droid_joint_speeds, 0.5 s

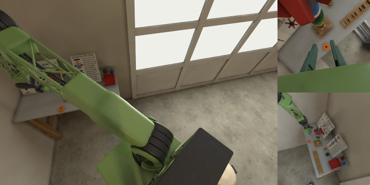R joints -18 61 90 -45 32 -63, 950 194 230, 19 -34 -92, -87 -50 0, 39. Torso joints 873. Base. Camera -7 143 1066, 43 -42 -80, -70 -71 0

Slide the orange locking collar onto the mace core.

[0.06, 0.23, -0.12, 1.09, -0.25, -1.01, 0.31, 0.000, 0.000, 0.000, 0.000]
